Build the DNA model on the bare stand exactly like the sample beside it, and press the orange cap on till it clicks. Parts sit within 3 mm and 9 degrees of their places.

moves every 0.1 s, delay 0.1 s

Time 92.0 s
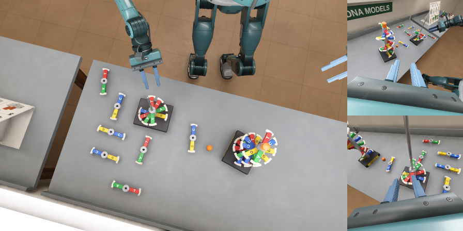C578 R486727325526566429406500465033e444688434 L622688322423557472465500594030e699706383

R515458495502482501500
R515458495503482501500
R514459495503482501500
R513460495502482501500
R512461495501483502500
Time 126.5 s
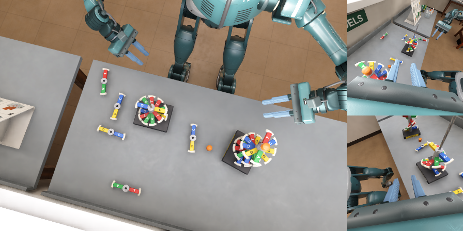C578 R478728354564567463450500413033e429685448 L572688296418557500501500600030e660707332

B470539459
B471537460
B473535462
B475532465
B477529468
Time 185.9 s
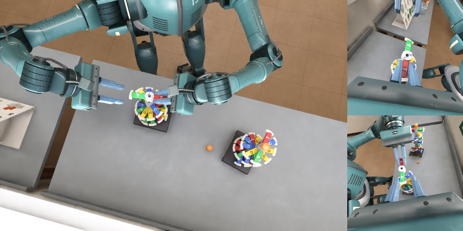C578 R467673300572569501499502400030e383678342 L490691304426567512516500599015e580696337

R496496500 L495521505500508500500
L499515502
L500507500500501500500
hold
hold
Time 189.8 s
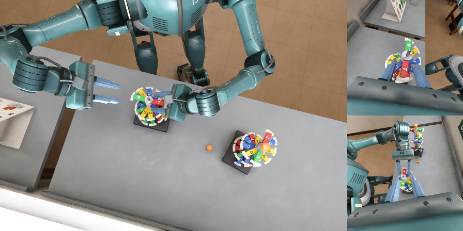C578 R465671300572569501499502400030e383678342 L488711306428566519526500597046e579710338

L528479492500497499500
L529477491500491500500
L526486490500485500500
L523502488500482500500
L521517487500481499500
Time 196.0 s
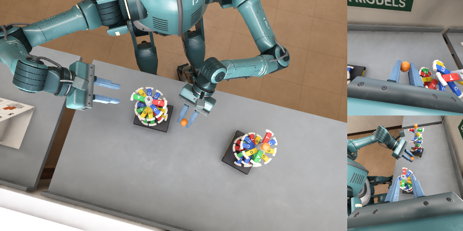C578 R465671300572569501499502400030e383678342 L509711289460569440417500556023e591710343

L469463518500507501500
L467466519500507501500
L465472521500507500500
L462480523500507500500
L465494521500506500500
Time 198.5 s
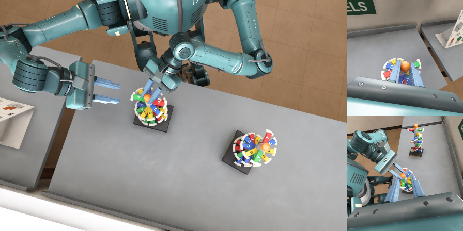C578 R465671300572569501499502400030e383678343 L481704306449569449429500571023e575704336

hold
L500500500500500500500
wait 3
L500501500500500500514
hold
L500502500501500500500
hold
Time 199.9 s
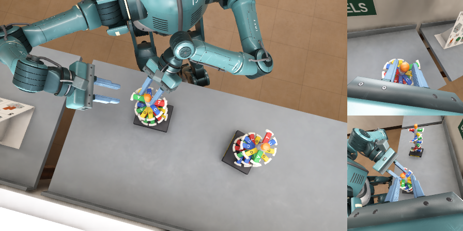C578 R465671300572569501499502400030e383678342 L481701306449570449429499571037e574702336

hold
L500498500
L501500500500500500463
hold
L500500500
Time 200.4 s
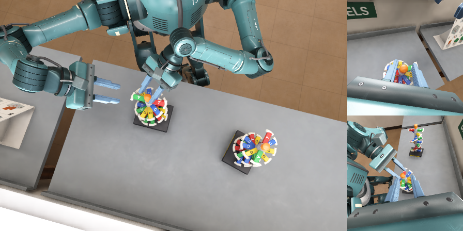C578 R465671300572569501499502400030e383678342 L482697306449570450429499571028e574699335

hold
hold
hold
hold
hold
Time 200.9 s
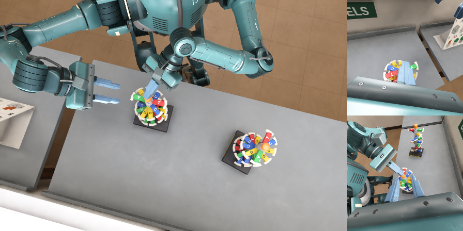C578 R465671300572569501499502400030e383678343 L481697306449570449429499571000e573699335

L500501500
L500504500
L500508500
L500510500
L500511500
L500515500
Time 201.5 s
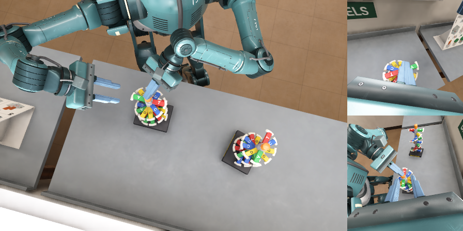C578 R465671300572569501499502400030e383677343 L481698307448568448429500571000e574701336

L500519499
L500521499
L500522498
L500523497
L500524497
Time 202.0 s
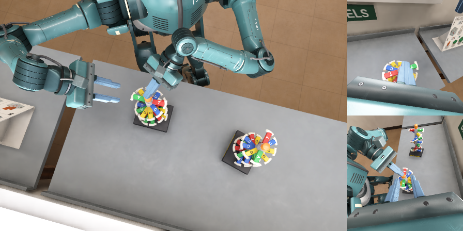C578 R465671301572569501499502400030e383678343 L481699307446566447429500571000e575702336

L500525498
hold
L501524497
hold
hold
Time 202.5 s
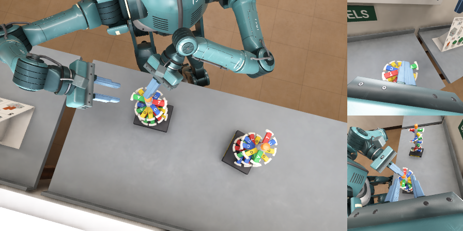C578 R465671301572569501499502400030e383678343 L482699307446565446429500571000e576703336

hold
L499506497503500498500
L499490496500500500500
L501479497
L508474502
L524483505
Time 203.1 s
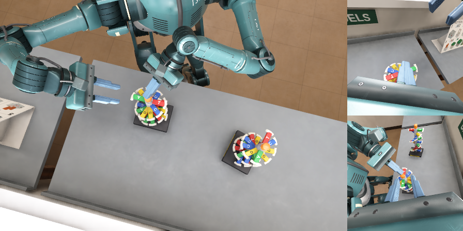C578 R465671300572569501499502400030e383678342 L482693306446565446429500571000e575700336

L539494506500500500540
L546500508500500500540
L545500509500500500540
L539500507501500500533
L534501506
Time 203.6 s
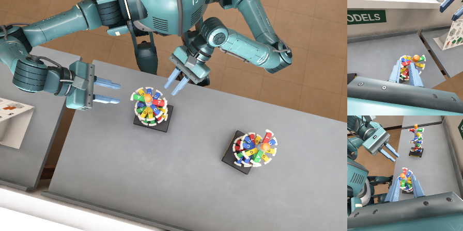C578 R465671300572569501499502400030e383678342 L505690310446565446430500571030e594702343

L526501505
L519501503
L510501501
hold
hold
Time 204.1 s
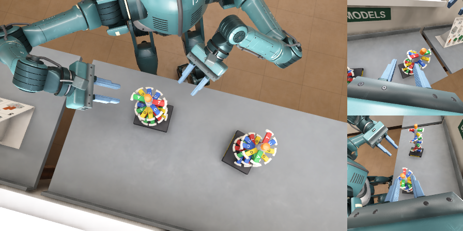C578 R465671300572569501499502400030e383678342 L513690312446565447430499571045e600704347

L499500500
hold
L500500500
hold
hold
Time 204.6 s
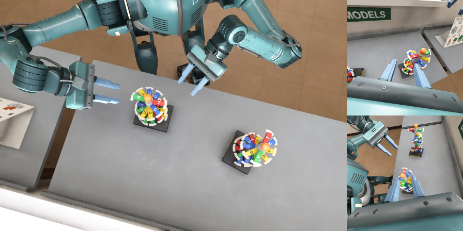C578 R465671300572569501499502400030e383678342 L513690312446565447430499571045e600703347

hold
hold
hold
hold
hold
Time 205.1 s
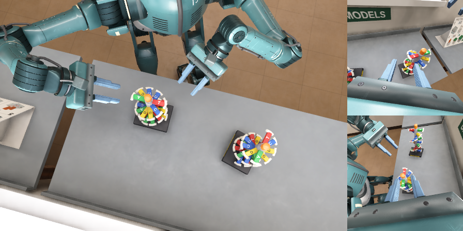C578 R465671300572569501499502400030e383678342 L513690312446565447430499571045e600703347

done
